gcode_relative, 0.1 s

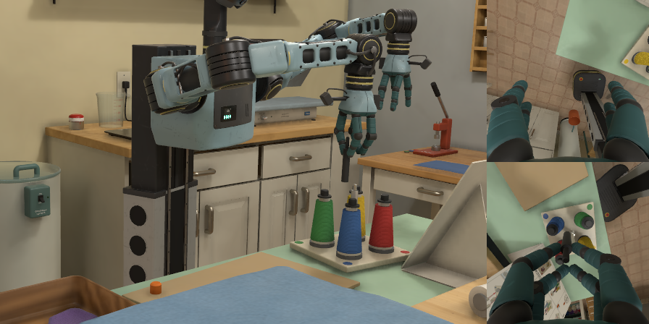R 499 -118 251, -1 -1 -100, -79 62 0, 12, tips 19 -16 131, 19 12 131, -19 9 129, -19 -5 129. L 449 300 315, 0 0 -100, 0 -100 0, 112, tips 19 66 131, 19 -66 131, -19 -66 131, -19 66 131. Base. Camera 1075 -1655 524, -48 86 -19, 87 49 3

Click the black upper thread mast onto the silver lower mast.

T1 G91 G1 X1.2 Y5.0 Z-1.5 A0.0 B0.0 C0.0 S0.0
T2 G91 G1 X0.0 Y0.4 Z-0.1
